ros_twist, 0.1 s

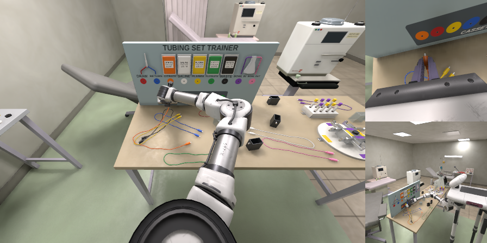R 955 87 95, 67 0 -74, 0 -100 -1, 11. Base. Head 0 45. Camera 251 0 625, 71 0 -71, 0 -100 0

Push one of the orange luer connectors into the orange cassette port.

twist: {linear: {x: 0.113, y: -0.004, z: -0.027}, angular: {x: -0.01, y: -0.01, z: 0.03}}
gripper: {position: 0.000}
cmd_vel: {linear: {x: 0.000, y: 0.000}, angular: {z: 0.00}}
head: {pan: 0.00, tilt: 0.00}
